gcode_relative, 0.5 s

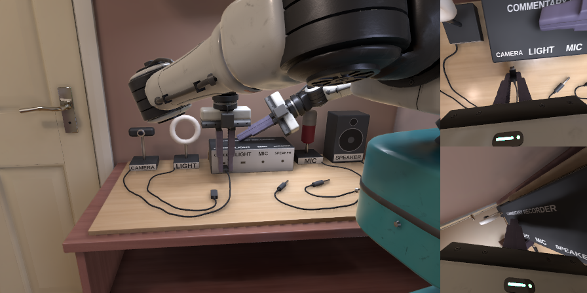R 653 81 109, 26 82 -51, -60 -28 -75, 0. L 558 165 58, 0 0 -100, -15 -99 0, 16. Base. Camera -162 397 369, 91 -27 -32, -29 -96 -1

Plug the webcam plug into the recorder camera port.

T2 G91 G1 X7.5 Y-1.0 Z-0.5 A-0.2 B-0.1 C-2.0 S0.0
